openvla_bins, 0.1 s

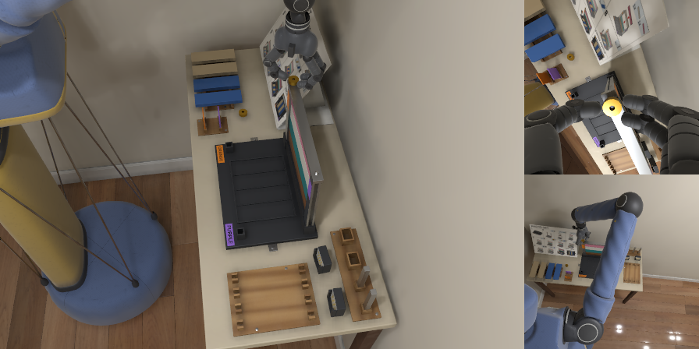R 85 -257 1314, 0 59 81, 95 26 -18, 30, tips 0 -27 159, 15 25 160, -15 26 160. Base. Camera 2066, 0 -58 -81

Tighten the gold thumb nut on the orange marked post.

128 128 128 128 129 130 34 128 128 128 128 128 128 128 128 128 128 128 128
